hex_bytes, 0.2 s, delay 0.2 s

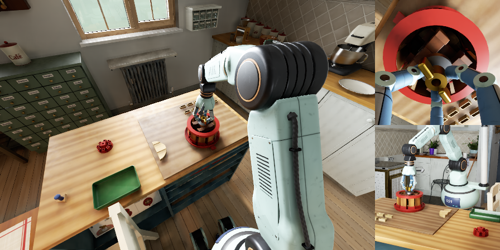R 85 517 526, 0 100 0, -67 0 74, 30, tips 0 -26 147, 18 11 147, -20 10 148. Base. Camera 664, 0 73 68, 100 0 0

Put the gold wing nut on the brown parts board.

7F47FE7E8800800800F208008EE7726D675771892A75B70E800800800
